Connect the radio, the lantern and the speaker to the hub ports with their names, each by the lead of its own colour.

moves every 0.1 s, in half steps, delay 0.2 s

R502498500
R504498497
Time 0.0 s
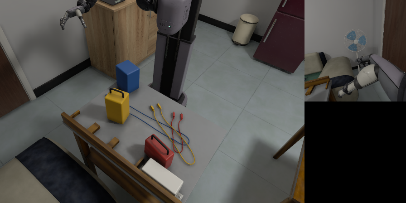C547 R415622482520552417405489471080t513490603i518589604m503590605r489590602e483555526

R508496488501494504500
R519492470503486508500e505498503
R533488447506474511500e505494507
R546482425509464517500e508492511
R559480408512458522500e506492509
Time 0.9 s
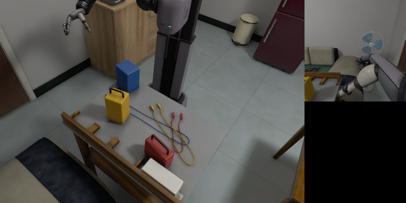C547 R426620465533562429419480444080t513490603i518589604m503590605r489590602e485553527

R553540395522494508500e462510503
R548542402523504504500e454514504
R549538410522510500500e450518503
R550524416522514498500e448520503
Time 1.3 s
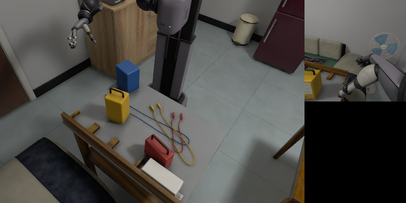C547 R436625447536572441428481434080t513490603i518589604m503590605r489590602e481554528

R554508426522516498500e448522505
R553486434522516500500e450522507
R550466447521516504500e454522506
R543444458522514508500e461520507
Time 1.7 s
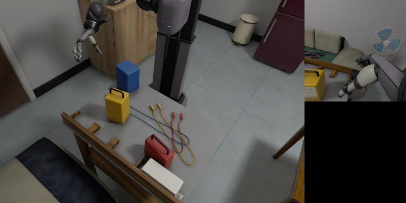C547 R444629433532580448423491437080t513490603i518589604m503590605r489590602e472557529

R536428471522514512500e467518506
R528412485523514516500e471516507
R518404501522514519500e475514506
R511396516522514519500e479512508
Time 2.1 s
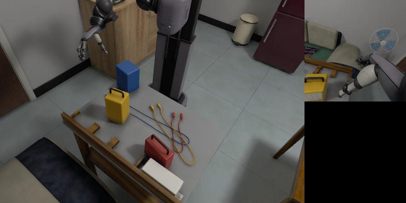C547 R451621426524587457418494443080t513490603i518589604m503590605r489590602e465561530

R503396530521514517500e481512507
R497398539520516513500e483510507
R494404548520516509500e485508505
R491412552521516504500e487508504
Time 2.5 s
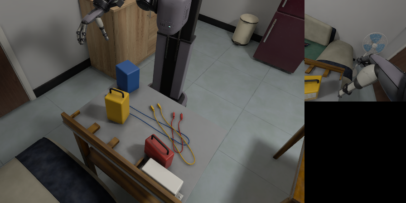C547 R452604428511594467414492449080t513490603i518589604m503590605r489590602e461563531

R492424556519514503500e489506504
R491436554518512499500e491506506
R492446550514510500500e491504506
R493458544512510498500e492504503
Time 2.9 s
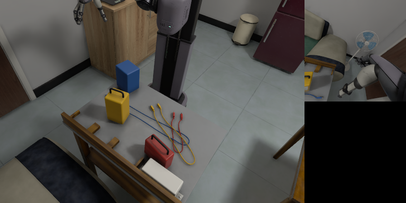C547 R450589437506597476410495456080t513490603i518589604m503590605r489590602e459564532

R496468533510508498500e494504503
R498480523
R500488512
R501494506502500500500
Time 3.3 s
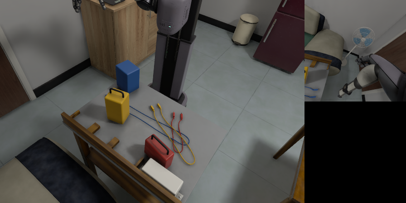C547 R448583445506598483408499461080t513490603i518589604m503590605r489590602e457565533

hold
hold
hold
hold
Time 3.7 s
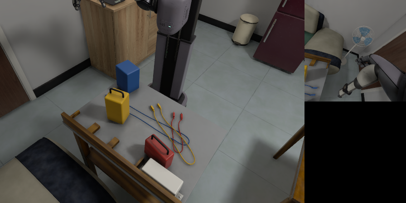C547 R448582446507598484408500461080t513490603i518589604m503590605r489590602e457565533

hold
R506498501
hold
hold
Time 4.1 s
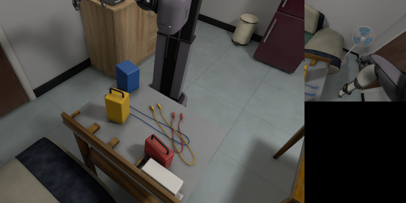C547 R448582446507598484408500461080t513490603i518589604m503590605r489590602e457565533

hold
hold
B501501502
B507507510
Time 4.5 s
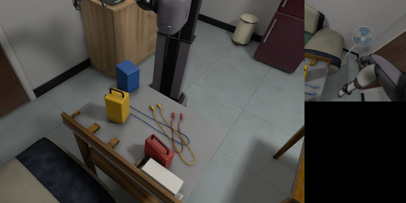C547 R448582446507598484408500461080t513490603i518589604m503590605r489590602e457565533

B516518524
B525530539
B532539552
B537545560
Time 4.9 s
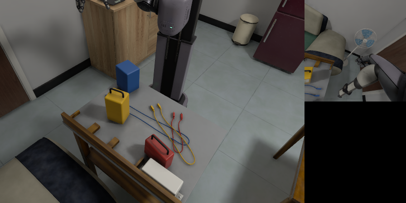C547 R455581438508598484410500457080t513490603i518589604m503590605r489590602e460565526

B539548563
B539547562
B535543557
B529535548
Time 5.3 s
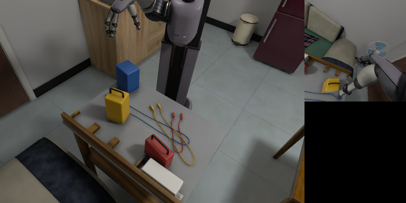C547 R489582401510598486418500442080t513490603i518589604m503590605r489590602e476565492

B522526535
B513514520
hold
hold
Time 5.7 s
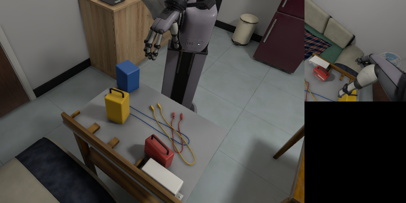C547 R517582379511599487426500432080t513490603i518589604m503590605r489590602e494565466

hold
hold
hold
hold
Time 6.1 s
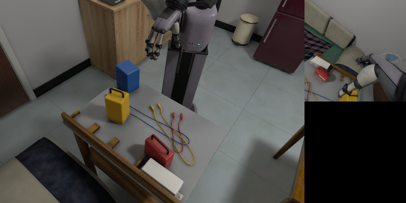C547 R517581379512598487427500432080t513490603i518589604m503590605r489590602e496565464

R502498502
hold
hold
hold
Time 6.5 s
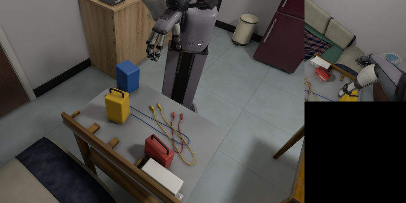C547 R517582379512598487427500432080t513490603i518589604m503590605r489590602e496565464

R503530491t500505501i500495501m500495500r500495500
R501564482
R496604468t500505501i500495501m500495500r500495500
R497626460t500506501m500499500
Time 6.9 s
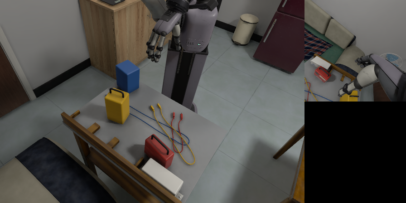C547 R517584378512598487427500432080t513492604i518586605m503587605r490587602e496565463

R496640456t500514501i500493501m500497500
R498646456t500504501i500498500m500498500r500499500
R498648456t500496499i500502499m500499500
R498648456
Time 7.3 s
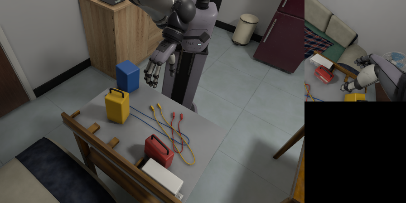C547 R516605371512599487427500432066t513503605i518579606m503583605r490584602e492571460

R496648456
R496646456
R497646458
R497642458
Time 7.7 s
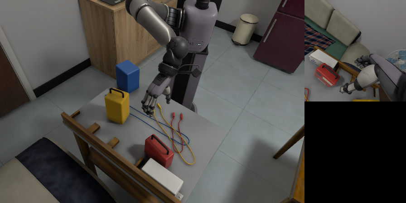C547 R515630363512599488427500432073t513497604i518583605m503583605r490583602e491580453

R498628464
R498606468
R501566480
R501532492
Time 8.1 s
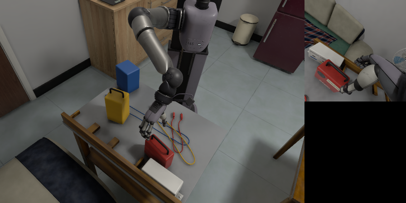C547 R515654356512599488427500432074t513496604i518583605m503583605r490583602e494590445

hold
hold
hold
hold
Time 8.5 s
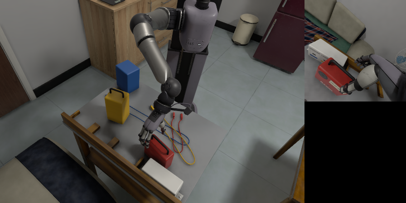C547 R514660354512598487427500432074t513496604i518583605m503583605r490583602e496595443

hold
hold
R502496502
hold
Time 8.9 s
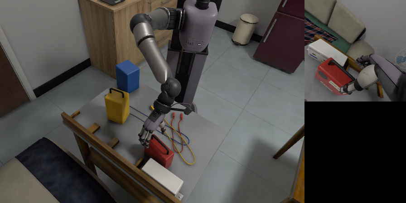C547 R514660354512598487427500432074t513496604i518583605m503583605r490583602e496595443

hold
R504514501
R506534499
R510556496
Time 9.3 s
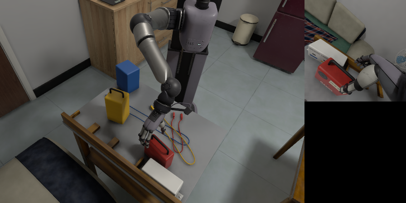C547 R514660354512598487427500432074t513496604i518583605m503583605r490583602e496595443

R511566494500502500500
R511562494
R510552496
R506532499
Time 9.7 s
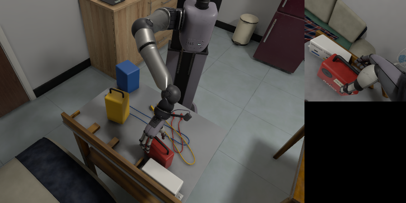C547 R516669353512598487426500432074t513496604i518583605m503583605r490583602e498599441

hold
hold
hold
Rt500505500i500494500m500496500r500496500
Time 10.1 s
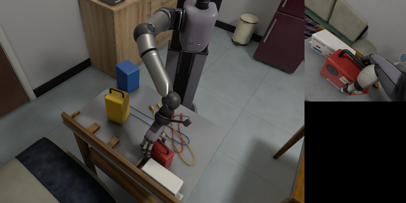C547 R516675353512598487426500433074t513496604i518583605m503583605r490583602e500603439

Rt500506500m500495500r500495500
Rt500506500i500494500m500495500r500495500
Rt500506500i500494500m500495500r500495500
Rt500506500i500494500m500495500r500495500
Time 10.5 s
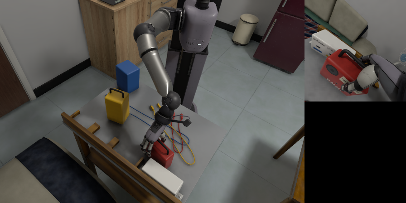C547 R516675353512598487426500433064t513501604i518578605m503579605r490579602e500603439

Rt500501500i500494500m500495500r500495500
Ri500494500m500495500r500495500
Ri500494500m500495500r500495500
Ri500495500m500495500r500495500
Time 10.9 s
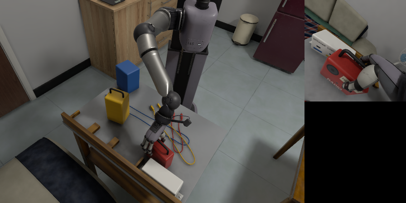C547 R517675353512598487426500433054t513504604i518570605m504573605r490573602e500603439

Ri500495500m500495500r500495500
Ri500495500m500495500r500495500
Ri500501500m500495500r500495500
Ri500501500m500495500r500495500
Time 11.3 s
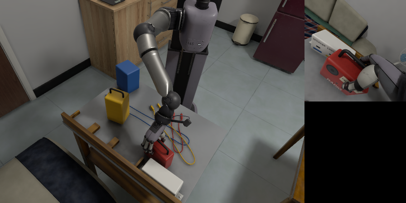C547 R516675353512598487426500433049t513504604i518565605m504566605r490567602e500603439

R502498502t500502500i500499500m499500500r500494500
Rt501518499i500491499m500497499r500498500
Rt502534495i500483497m500493498r500496499
Rt503543489i499479494m501489496r500493498
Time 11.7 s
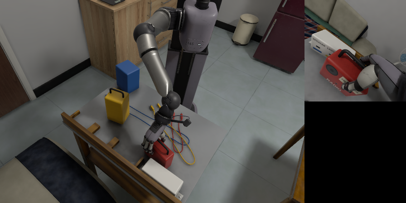C547 R516675353512598487426500433048t513503604i518564605m503564605r490562603e500603439

Rt502541490
Rt502541488i499477493m500487496
hold
hold
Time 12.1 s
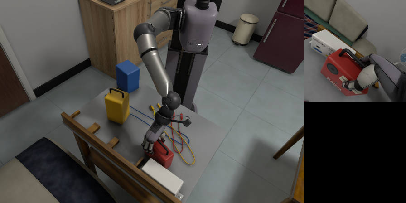C547 R516675353512598487426500433044t514506605i517563605m503563605r489562602e500603439

hold
hold
hold
hold
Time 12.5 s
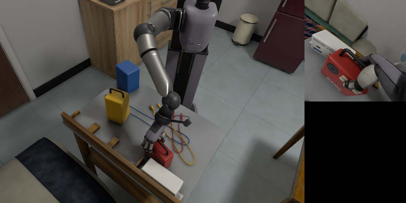C547 R516675353512598487426500433043t514507604i516563605m503563605r489562602e500603439

hold
hold
R500492502
R500484502t500541489i501476493
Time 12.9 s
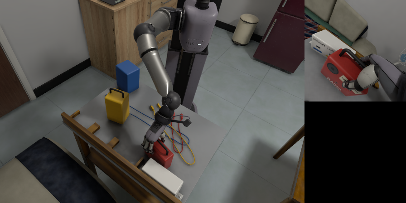C547 R516675353512598487426500433043t514507604i516563605m503563605r489562602e500603439

R500472502
R502462502
R504460501
R505460503
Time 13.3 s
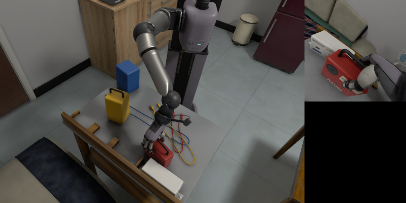C547 R516673353512598487426500433044t513506604i519563605m503563605r489563602e500602439

R502470502
hold
hold
hold
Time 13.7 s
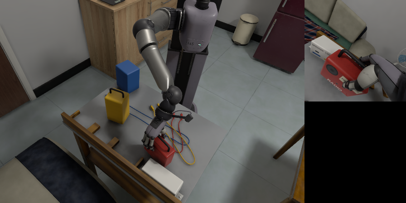C547 R516668353512598487426500433044t513506604i519562605m503563605r489563602e499599440

hold
R501468504
R497440507500498500500
R493404507
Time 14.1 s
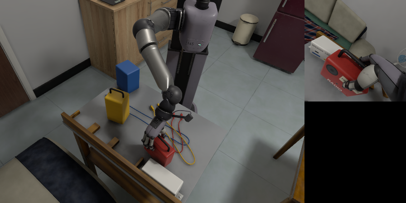C547 R516668353512598487426500433044t513506604i519562605m503563605r489563602e499599440

R490388512500496500500
R481384518498494500500
R468394524498492498500
R446420538498488498500
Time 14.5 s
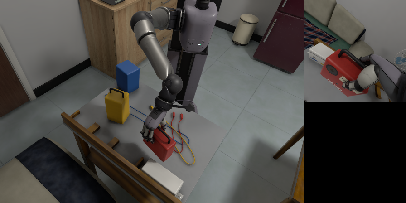C547 R515653354512598487427500432044t512506604i519562605m503563605r489563602e497593443

R427448547498482498500e420488565
R418486555498480498500
R420516555497480496500
R437554544498484498500
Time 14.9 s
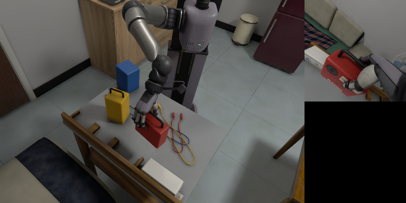C547 R505641360513598487433499426044t512506604i519562605m503563605r489563602e488587451

R455580532498488498500
R471596517
R476598504500496498500t503541488m501488497r501493499
R473578484
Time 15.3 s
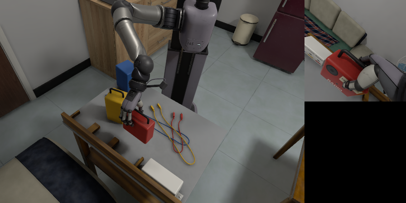C547 R494651366516598487440499420044t512506604i519562605m503563605r489563602e476591460

R468556469500498500500
R463534454
R460522448
R462512448
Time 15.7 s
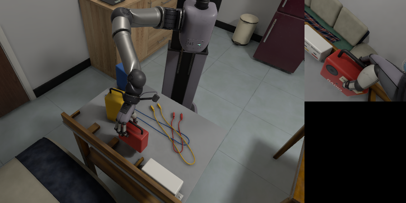C547 R489664363516598488441500419044t512506604i519562605m504563605r490563602e476597458

R468506457
R481500473
hold
R500494498
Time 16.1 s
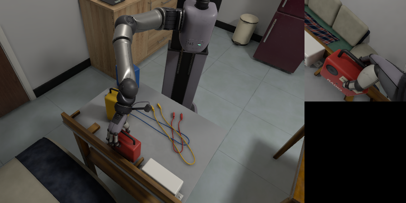C547 R483668355516598488441500419044t513506604i519562605m504563605r490563602e480602452

hold
hold
R500504502498500500500
R498514500496500501500
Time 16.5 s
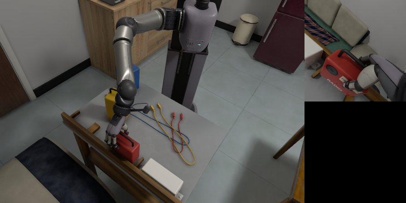C547 R482668354516598487441499419044t513506604i519562605m504563605r490563602e481603451

R498528502
R498534502
R500530502t504541488i498476492
R500520500
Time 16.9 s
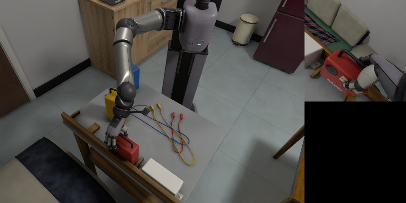C547 R482671353516598486441498419044t513506604i519562605m504563605r490563602e481605451

R497510496
R495502495
R495500495
hold
